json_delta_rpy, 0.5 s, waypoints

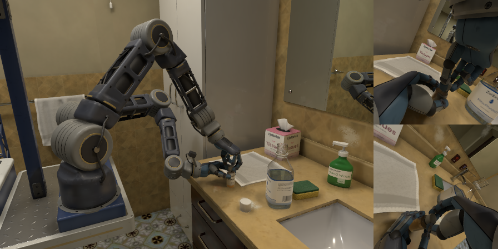R 692 -70 83, 0 0 -100, 69 -73 0, 12, tips 8 27 103, 20 52 105, 5 51 104, -8 35 48. L 692 -67 51, 52 -83 -21, -85 -53 0, 21, tips 14 -23 104, 21 -56 105, 7 -57 105, -9 -37 47. Camera 208 -820 519, 37 88 -29, 92 -39 -3

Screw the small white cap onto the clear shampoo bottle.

{"right": {"position": {"x": 0.0, "y": -1.0, "z": 0.1}, "rotation": {"roll": 0.0, "pitch": 0.1, "yaw": -13.5}, "grip": 0.00, "thumb": {"thumb_x": 10.2, "thumb_y": 22.1, "thumb_z": -9.0}, "index": {"index_x": -2.0, "index_y": -11.9, "index_z": -4.8}, "middle": {"middle_x": -0.1, "middle_y": -8.7, "middle_z": -3.7}, "ring": {"ring_x": 0.0, "ring_y": 0.0, "ring_z": -0.1}}, "left": {"position": {"x": -0.5, "y": 0.3, "z": -1.8}, "rotation": {"roll": 0.1, "pitch": 0.2, "yaw": 0.1}, "grip": 0.08, "thumb": {"thumb_x": 1.0, "thumb_y": -27.9, "thumb_z": -11.8}, "index": {"index_x": -2.6, "index_y": 16.7, "index_z": -6.1}, "middle": {"middle_x": -2.1, "middle_y": 16.9, "middle_z": -7.2}, "ring": {"ring_x": 0.0, "ring_y": -0.1, "ring_z": 0.0}}}
